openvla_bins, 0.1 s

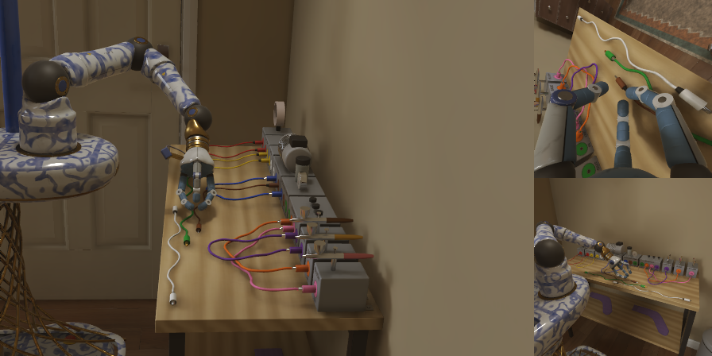R -173 63 1547, 3 87 -49, -11 49 86, 24, tips 0 -32 147, 12 6 147, -11 7 147. Base. Camera 660, 6 -93 -35

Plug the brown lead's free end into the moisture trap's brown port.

129 136 125 127 129 129 41 128 128 128 128 128 128 128 128 128 128 128 128
